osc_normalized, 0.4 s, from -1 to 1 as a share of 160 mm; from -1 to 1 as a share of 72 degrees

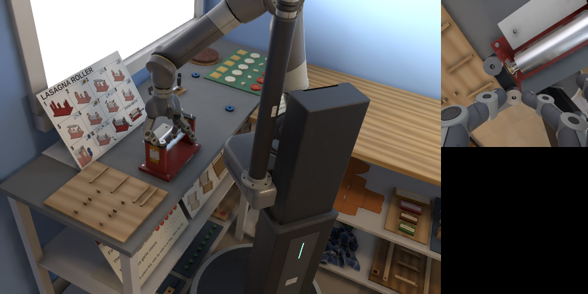R 245 353 1027, -1 2 -100, 10 -99 -2, 19, tips 0 -23 176, 30 94 176, 0 20 178, -30 99 175. Base. Camera -822 657 1870, 71 -35 -62, -38 -92 8

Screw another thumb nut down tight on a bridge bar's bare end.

[-0.001, -0.002, 0.002, -0.001, -0.006, -0.232, 0.94, 0.000, 0.000, 0.000, 0.000, 0.000, 0.000, 0.000, 0.000, 0.000, 0.000, 0.000, 0.000, 0.000, 0.000, 0.000]
